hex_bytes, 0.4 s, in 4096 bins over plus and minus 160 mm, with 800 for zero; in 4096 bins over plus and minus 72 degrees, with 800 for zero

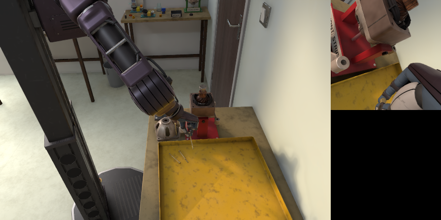R 67 652 659, 12 96 -27, 88 2 47, 0, tips 12 32 104, 14 44 105, 6 38 53, -9 35 47, -18 35 43. Base. Camera 767, -3 62 78, 100 4 0

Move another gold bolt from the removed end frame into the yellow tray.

87F825A757C27497C5FFF800800800800800800800800800800800800800800800800800800
